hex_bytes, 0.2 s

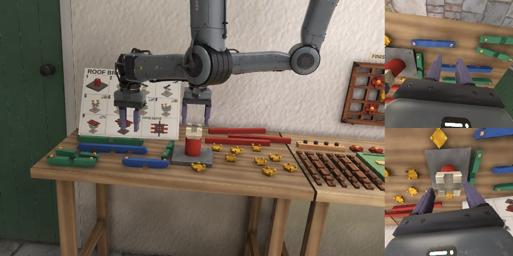R 36 362 1162, 0 100 5, -100 0 -10, 72. L -186 367 1067, 0 100 0, -99 0 12, 35. Base. Camera 508, 2 32 95, 100 -7 0

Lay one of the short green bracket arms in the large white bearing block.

7957BF72A7D875E654836743774856800800800A11800800800
